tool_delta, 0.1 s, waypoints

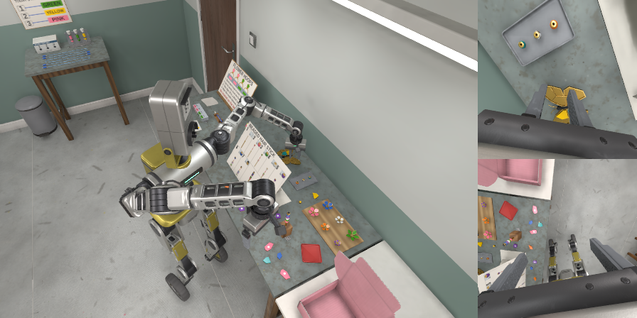R 67 830 459, 0 100 0, -68 0 -73, 110. L 322 1192 1139, 9 100 -2, -96 9 25, 36. Base. Camera 1296, 0 73 68, 100 0 0

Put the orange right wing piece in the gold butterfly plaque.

R499499500 L613426463498498477500 B499500500
